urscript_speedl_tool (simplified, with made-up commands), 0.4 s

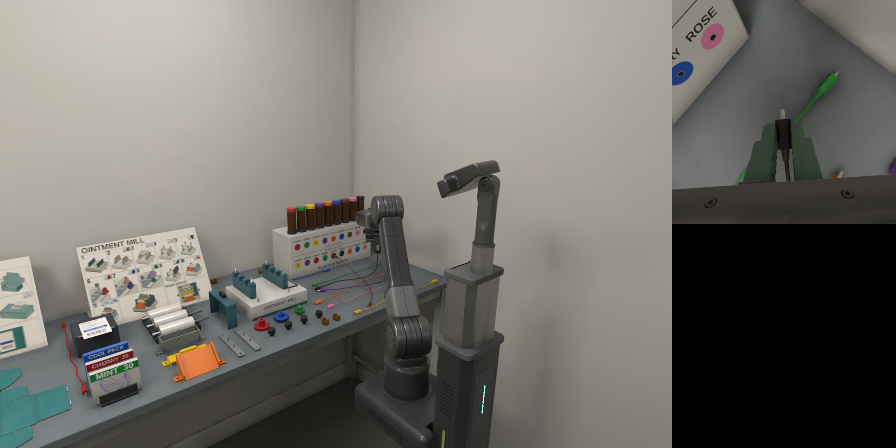R 195 648 1861, 6 89 45, 99 0 -13, 12. Base. Camera 732, 0 27 96, 100 1 0

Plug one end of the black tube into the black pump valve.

speedl(in_tool([-0.049, -0.103, -0.022, 0.30, 0.00, -0.62]), a=5)
rq_move(255)
set_base([0.000, 0.000, 0.000])
